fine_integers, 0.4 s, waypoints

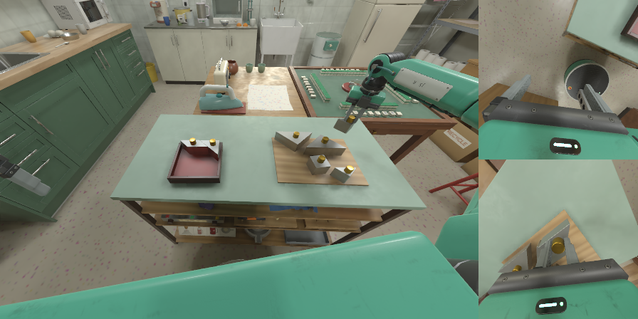R 625 -573 149, 1 0 -100, -64 -77 -1, 25. L 369 445 250, 0 0 -100, 0 -100 0, 110. Base. Camera 130 -12 554, 64 -10 -76, -15 -99 0
62498,-57301,14922,-29435,10729,-149,2497,36909,44475,24961,-31401,-9,31,11000,0,0,0

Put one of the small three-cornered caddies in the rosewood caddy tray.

60703,-43908,16677,-27626,14840,-134,0,36909,44481,24957,-31401,-9,33,11000,0,1,-2
